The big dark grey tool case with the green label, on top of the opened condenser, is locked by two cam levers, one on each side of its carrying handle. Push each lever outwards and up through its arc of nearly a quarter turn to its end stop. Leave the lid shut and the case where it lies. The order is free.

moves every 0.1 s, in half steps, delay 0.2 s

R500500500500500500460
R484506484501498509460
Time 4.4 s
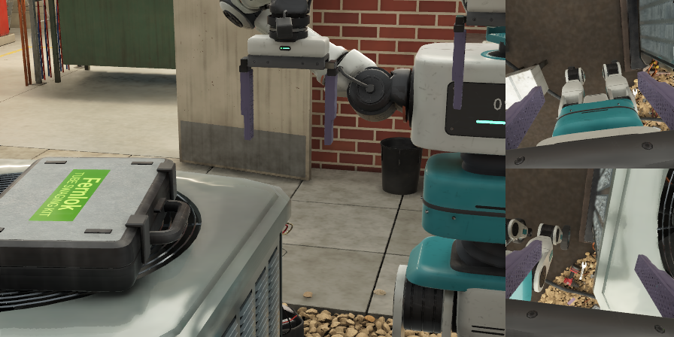C518 R513600595500600500404500526128e495549666 L594579560500600500403500526128e668525563

R462512457504496525460
R447516439506494536500
R445518434506494538474
R444520436504492537500e511464426
R442518437504492537500e504478423
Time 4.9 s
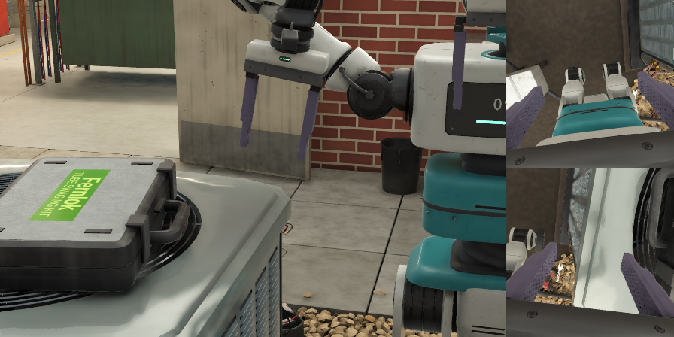C518 R504602586480598504405480523081e498541658 L594579560500600500403500526128e668524563

R440518436504494537500e501490420
R442520437503494539500e495502418
R441520439503492539500e493512417
R439520438504492537500e492518419
R438520440504494537500e492526419
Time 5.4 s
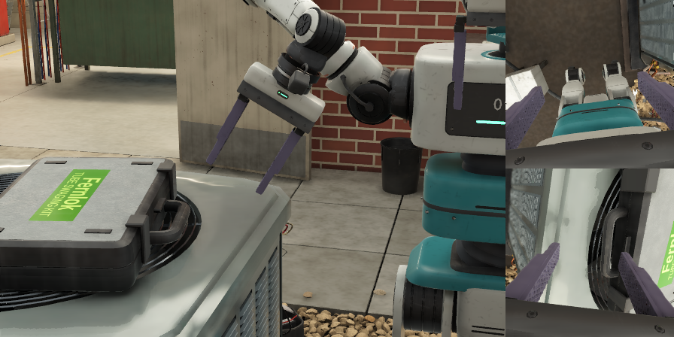C518 R489608569447585507417447515081e499535635 L594579560500600500403500526128e668525563

R438520440506494538500e492534421
R438522442506492538500e499532423
R436524446503492539500e499536430
R441522456503492535500e499538442
R449520469503494529500e496536458
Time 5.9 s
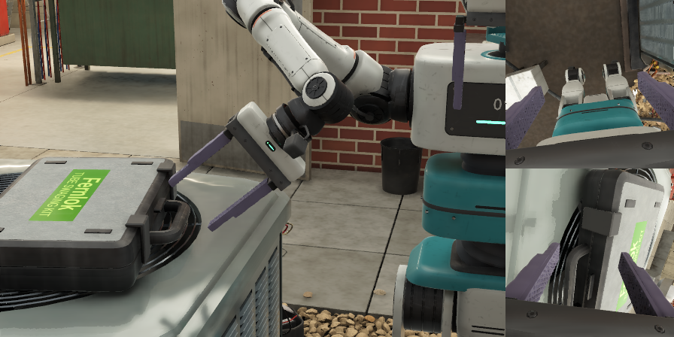C518 R472614552421561507440421506081e498542613 L594579560500600500403500526128e668525563

R465512484502496518500e496526475
R486506493e496512492
R498500499
hold
hold
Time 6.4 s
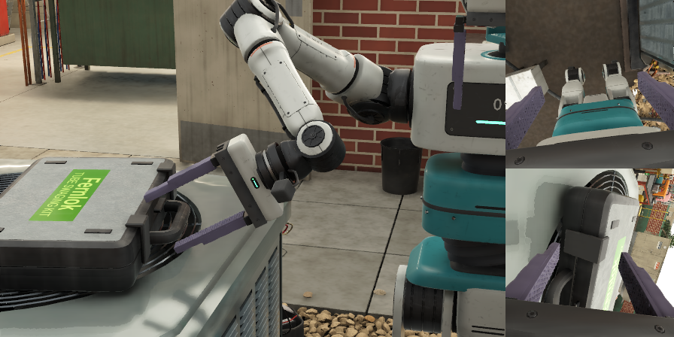C518 R463618546411546505454411502081e497549603 L594579560500600500403500526128e668525563

R485512501
R463530502499502502500
R453536502
R457530502
R470518502
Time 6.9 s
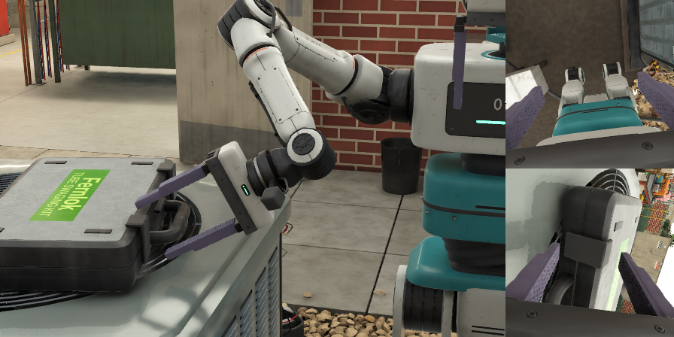C518 R458622547411545506455411503081e496551603 L594579561500600500403500526128e668525563

R482510502
R492506499
R496502499
hold
R500498500500500500476
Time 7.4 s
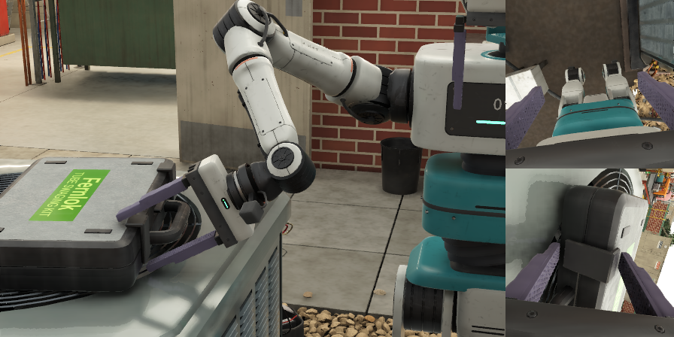C518 R452626547411545506455411503081e494554603 L594579560500600500403500526128e668525563

hold
hold
hold
hold
R502512501
R502526501501500503500
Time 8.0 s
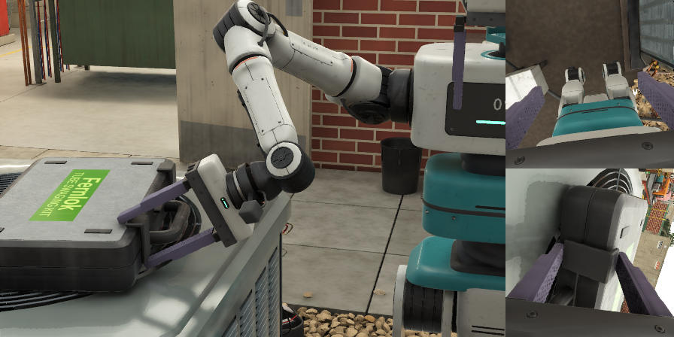C518 R451625547411545506455411503071e494554603 L594579560500600500403500526128e668525563

R504532501502500511500e504522472
R506530500502500524500
R506522500502500520500
R502508501501500504500
R499504502501500496500
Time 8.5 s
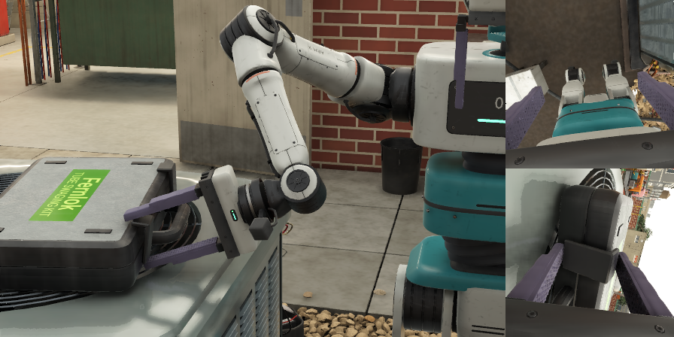C518 R453625547405529506471404502071e497556597 L594579561500600500403500526128e668524563

R499502502
hold
hold
R502502501501500498510
R502502501500500500506
hold
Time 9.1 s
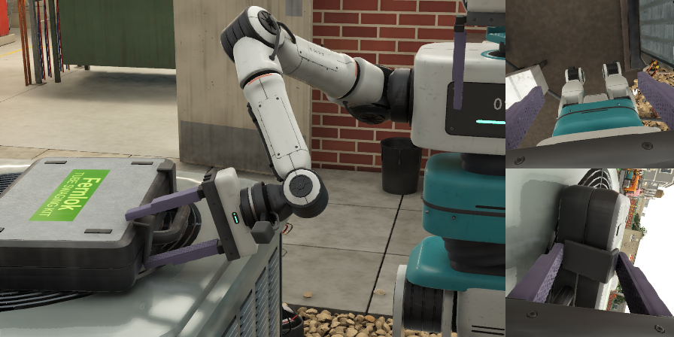C518 R453625547405529506471404502071e498556596 L594579560500600500403500526128e668524563

hold
R500500500501500498500
R509502499500500489500
R524506498498500476461
R539506497498500470500
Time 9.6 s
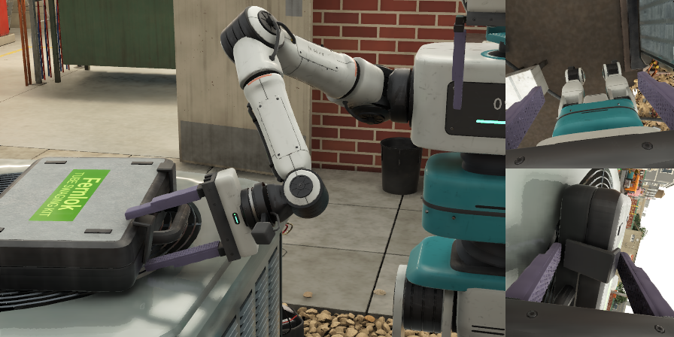C518 R453625547405530506470405502077e498556596 L594579560500600500403500526128e668524563

R547522498501498468500e490494522
R541536498501500473500e491504514
R535520497498500482500
R537506498499500491500
R530510498499500496500
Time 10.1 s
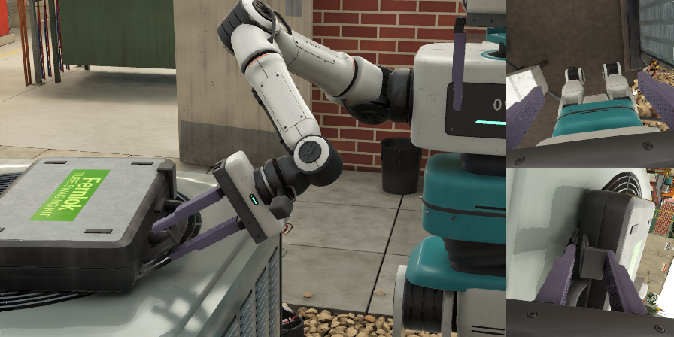C518 R464626546414551506449414503038e496553601 L593579560500600500403500526128e668525563

R518520498
R511524500
R509514499
R506508500
hold
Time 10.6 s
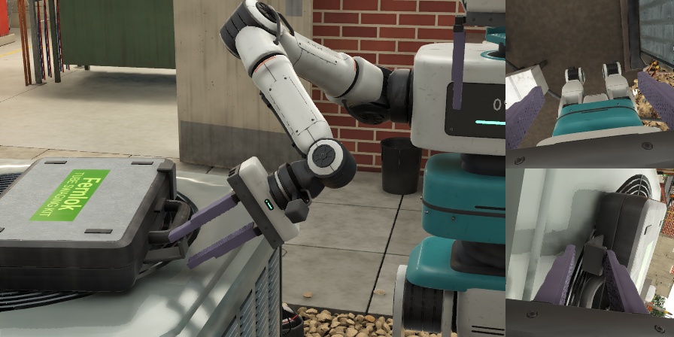C518 R469629546415553506448415504040e498553599 L594579560500600500403500526128e668525563

R506508500
R506508500501500498510
R511492500
R520468498
R528448518503506499500
R529442550508514503540e503474520
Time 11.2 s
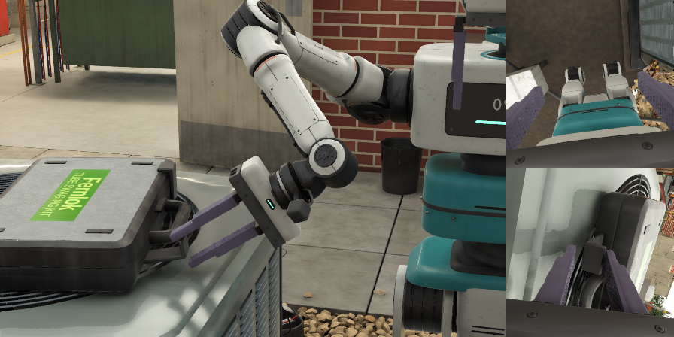C518 R471628546415553506447415503038e498553598 L593579560500600500403500526128e668525563

R523452578509518503531e497480527
R515468595512520502500e491484533
R511480601512520502500e487490536
R506486604512522502500e484494539
R501490606511522504500e493486538
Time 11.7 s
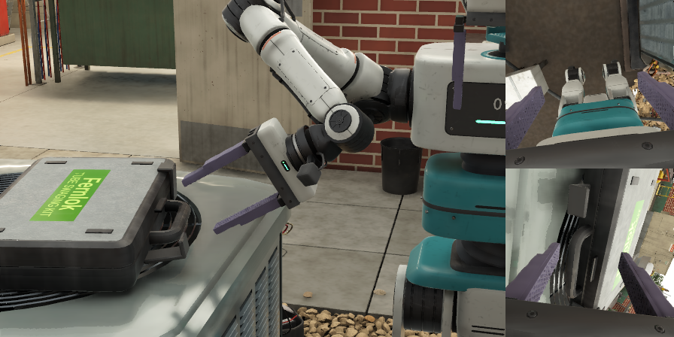C518 R477616564416551520449414504081e498546605 L594579560500600500403500526128e668524563

R498494608513522505500e497480539
R496496607514520503500e502476541
R492500607512522502500e499480544
R486504605512522502500e502482543
R481508603512522502500e500488542
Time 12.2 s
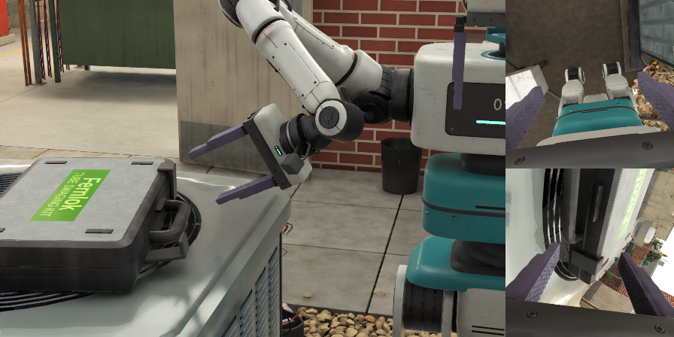C518 R477613592420545540452412503081e496542616 L594579560500600500403500526128e668525563

R473514588512518502500e500490530
R465520562509516503500e502492511
R473516535506510502500e504496501
R487508512
hold
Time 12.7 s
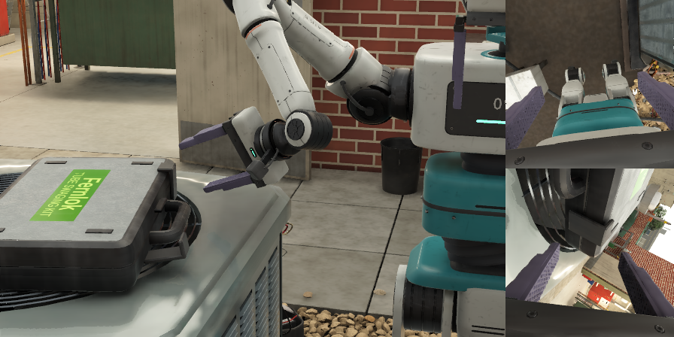C518 R470617614428539557455411503081e497539625 L594579561500600500403500526128e668524563

hold
R496504501
R473516503
R452530504
R450532504
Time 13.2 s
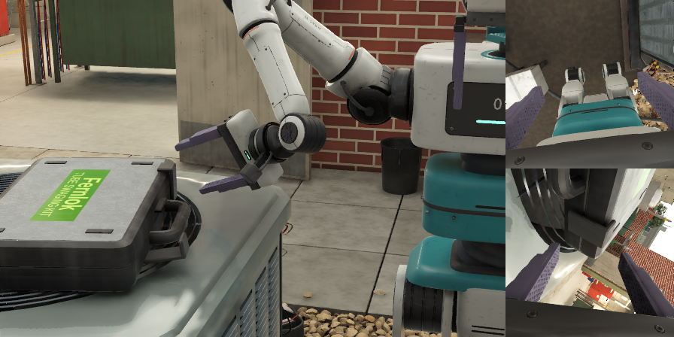C518 R468618615428539557455411503081e496539626 L594579560500600500403500526128e668524563

R459526502
R474516501
R487508502
hold
hold
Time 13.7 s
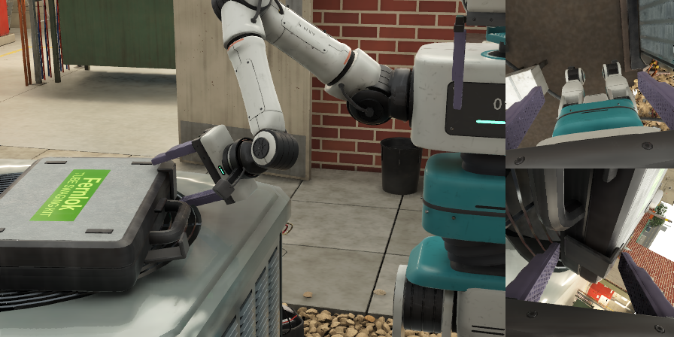C518 R458624616428539558455411503081e493543626 L594579560500600500403500526128e668524563

R501500498500500500476
hold
hold
hold
R500504500
R500518500499500502500
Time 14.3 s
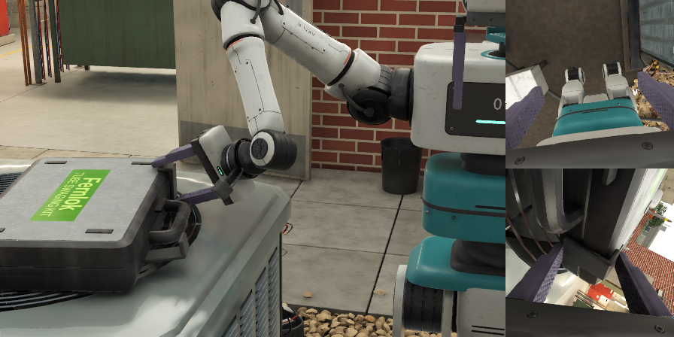C518 R457625616428538558455411503071e493543626 L594579560500600500403500526128e668524563

R502530501500500506500
R506532500501500515500
R511528500502500520500
R509516499500498513500
R504504499500500500500
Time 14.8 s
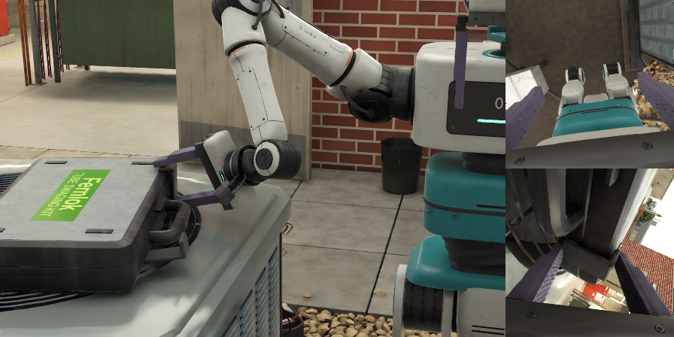C518 R458625616424530558464407502071e492546620 L594579561500600500403500526128e668524563

R502502501
hold
hold
hold
R500500500500500500500
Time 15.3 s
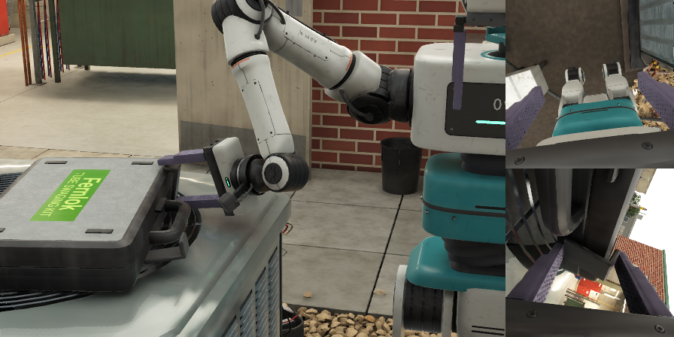C518 R458624616422524558472404502071e493546616 L594579560500600500403500526128e668525563

hold
hold
hold
R500500500500500500510
R500500500500500500506
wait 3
R513504498498500487500
R530506498498498470461
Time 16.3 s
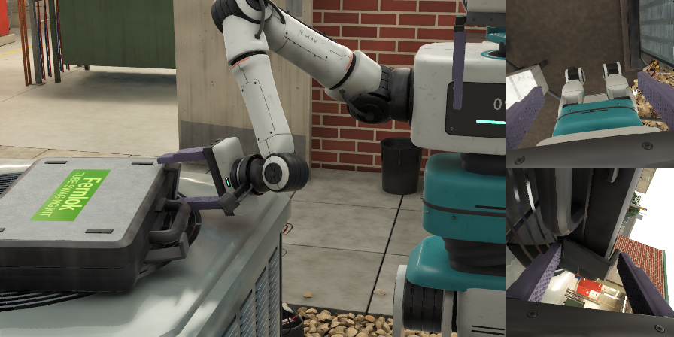C518 R458624616422524558472404502077e493546616 L594579560500600500403500526128e668524563

R541504498499498468500
R552522497497500467500
R546536497498500470500
R534524499501500479500
R534510501500500489500
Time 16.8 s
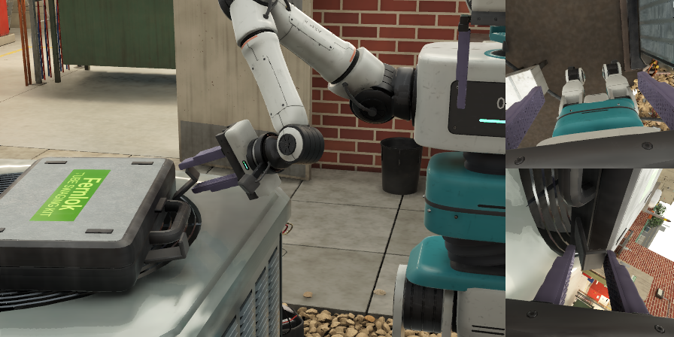C518 R469623615428540557453412503039e494542623 L595579560500600500403500526128e668524563

R527512501
R517520500
R511522500
R509512499
hold
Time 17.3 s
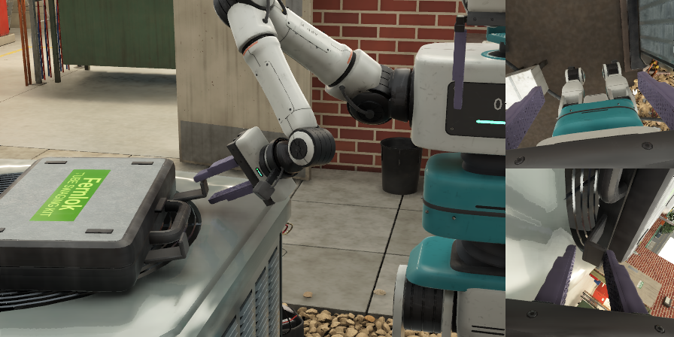C518 R475628615431545557447415503039e494543621 L594579560500600500403500526128e668525563

R506508500
hold
R506506500499500497510
R511488500
R520462498
R535434497501500498500
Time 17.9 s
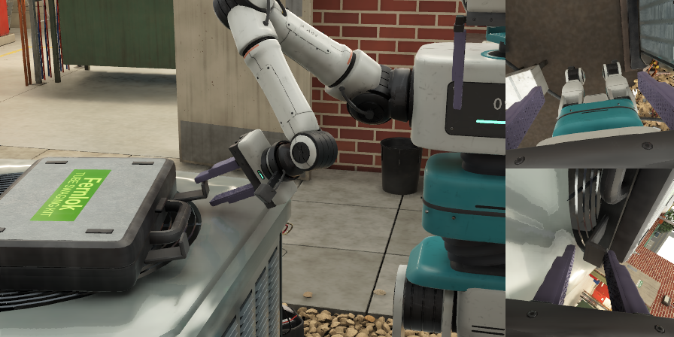C518 R476628615431544557448414503040e494544619 L594579561500600500403500526128e668524563

R550420496501500498540
R558418497502502501540
R561418496502502501540
R554428498500502500538
R543444498e543464511
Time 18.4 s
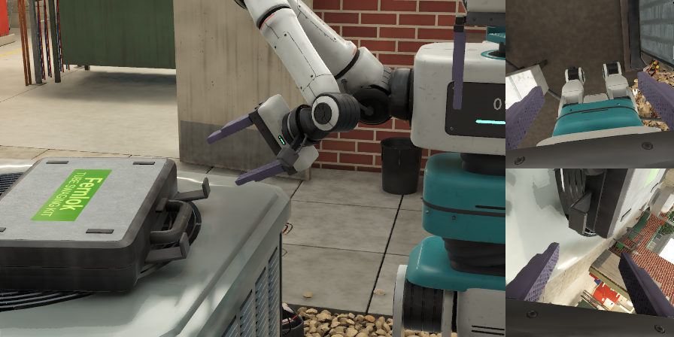C518 R486611614431545557447415503091e501534626 L594579561500600500403500526128e668525563

R526468499e533474503
R509488499502500501500
hold
hold
hold
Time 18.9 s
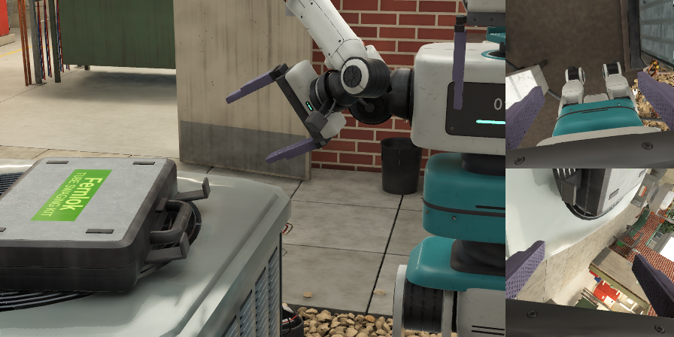C518 R496599614431545557447415503128e509527628 L594579560500600500403500526128e668525563

hold
hold
hold
hold
hold
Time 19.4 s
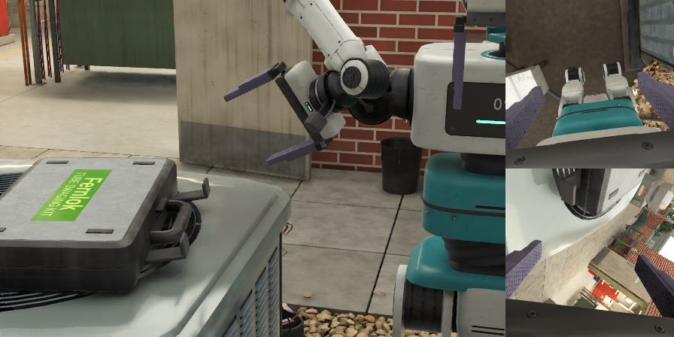C518 R496599614431545557447415503128e509527628 L594579560500600500403500526128e668525563

hold
hold
hold
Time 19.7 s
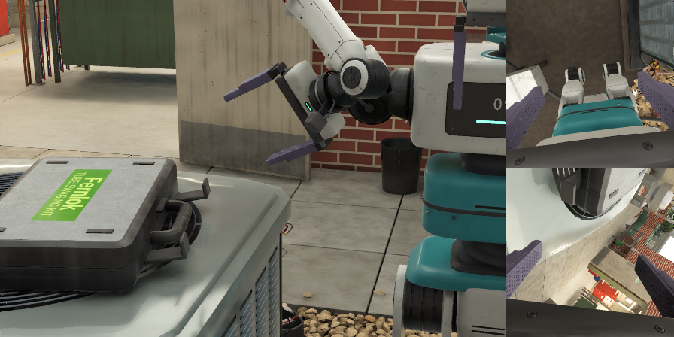C518 R496599614431545557447415503128e509527628 L594579560500600500403500526128e668525563

hold
hold
hold
hold
hold
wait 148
done
